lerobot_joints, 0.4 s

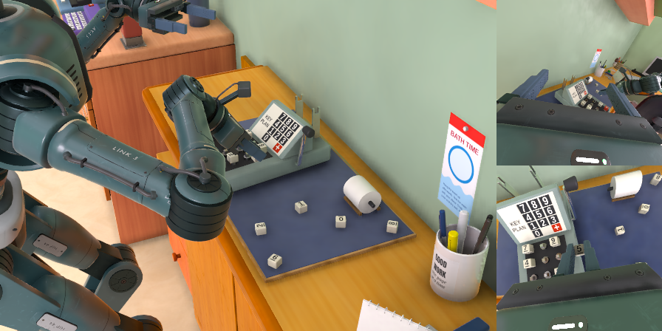R joints 69 46 -80 131 -145 87 77, 456 -129 862, 66 6 -75, 9 -100 0, 18. L joints 6 44 9 138 -101 48 -6, 426 172 1039, 68 -73 -7, -73 -68 7, 110. Torso joints 300. Base. Camera 127 -1144 1524, 25 80 -55, 95 -32 -4
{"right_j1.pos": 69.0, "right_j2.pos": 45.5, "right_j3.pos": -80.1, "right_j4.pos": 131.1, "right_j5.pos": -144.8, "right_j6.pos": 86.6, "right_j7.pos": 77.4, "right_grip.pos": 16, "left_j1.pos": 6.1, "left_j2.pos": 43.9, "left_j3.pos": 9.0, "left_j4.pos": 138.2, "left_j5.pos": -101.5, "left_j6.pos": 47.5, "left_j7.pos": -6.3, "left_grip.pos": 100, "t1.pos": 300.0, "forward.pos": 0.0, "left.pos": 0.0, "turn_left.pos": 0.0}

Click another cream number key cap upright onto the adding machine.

{"right_j1.pos": 68.9, "right_j2.pos": 31.2, "right_j3.pos": -81.3, "right_j4.pos": 126.7, "right_j5.pos": -147.2, "right_j6.pos": 93.2, "right_j7.pos": 80.9, "right_grip.pos": 9, "left_j1.pos": 6.2, "left_j2.pos": 43.9, "left_j3.pos": 9.0, "left_j4.pos": 138.2, "left_j5.pos": -101.4, "left_j6.pos": 47.5, "left_j7.pos": -6.3, "left_grip.pos": 100, "t1.pos": 299.9, "forward.pos": -0.1, "left.pos": 0.0, "turn_left.pos": 0.0}
